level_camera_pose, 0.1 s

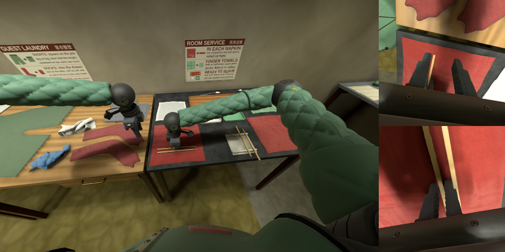R -73 617 420, 0 100 0, 11 0 -99, 11. L -247 471 411, 1 100 1, -11 -1 99, 35. Base. Head -7 46. Camera 1432, 0 72 69, 100 0 0
R482654355500600500511500401011 L438618353501600501489499599035 B500500500 E500500

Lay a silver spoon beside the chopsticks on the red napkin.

R482653355 L438618353500600501489499599035
